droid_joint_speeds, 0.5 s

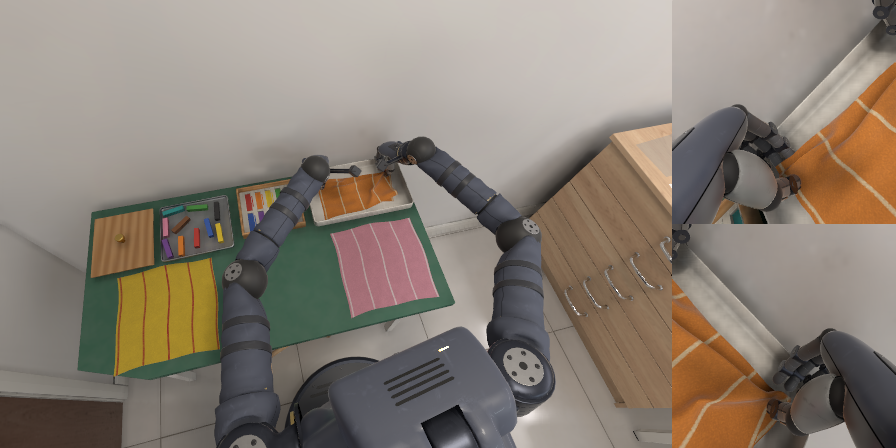R joints 75 40 -72 70 -116 59 -160, 710 -256 35, 0 0 -100, 98 19 0, 16, tips 15 32 124, 21 62 125, 4 63 125, -13 60 121, -28 62 109. L joints 77 -1 -70 49 47 -65 35, 714 -54 35, 0 0 -100, -96 26 0, 15, tips 15 -32 125, 21 -63 126, 4 -61 125, -13 -62 122, -28 -61 109. Torso joints 535. Base. Camera 110 106 924, 45 -16 -88, -28 -96 3

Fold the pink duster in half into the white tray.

[0.08, 0.01, 0.02, 0.02, 0.04, 0.10, -0.01, 0.72, 0.000, -0.010, 0.000, 0.000, 0.007, 0.000, 0.000, 0.007, 0.000, 0.000, 0.012, 0.000, 0.000, 0.012, 0.000, 0.07, 0.00, 0.05, 0.02, 0.03, -0.09, -0.02, 0.73, 0.000, 0.009, 0.000, 0.000, -0.006, -0.001, 0.000, -0.009, 0.000, 0.000, -0.010, 0.000, -0.001, -0.014, 0.000, 0.000, 0.000, 0.000, 0.000]
